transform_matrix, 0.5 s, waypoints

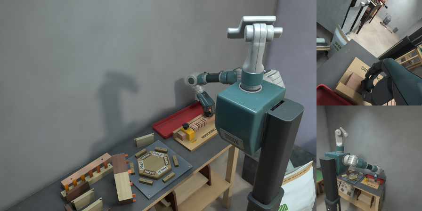R 480 -318 87, -1 0 -100, -100 3 1, 33, tips 13 23 124, 23 70 126, 4 71 126, -10 43 56, -22 42 51. Base. Camera -408 822 1186, 62 -52 -59, -67 -74 -5
matrix: -0.034 -0.999 -0.007 0.480 -0.999 0.034 0.003 -0.318 -0.003 0.007 -1.000 0.087; gripper: 0.033; thumb: 0.013 0.023 0.124; index: 0.023 0.070 0.126; middle: 0.004 0.071 0.126; ring: -0.010 0.043 0.056; little: -0.022 0.042 0.051
base: 0.000 0.000 0.000

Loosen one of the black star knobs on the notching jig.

matrix: -0.451 -0.892 0.002 0.482 -0.892 0.451 -0.002 -0.318 0.001 -0.003 -1.000 0.088; gripper: 0.054; thumb: 0.015 0.014 0.124; index: 0.023 0.082 0.125; middle: 0.006 0.083 0.124; ring: -0.010 0.041 0.062; little: -0.022 0.041 0.055
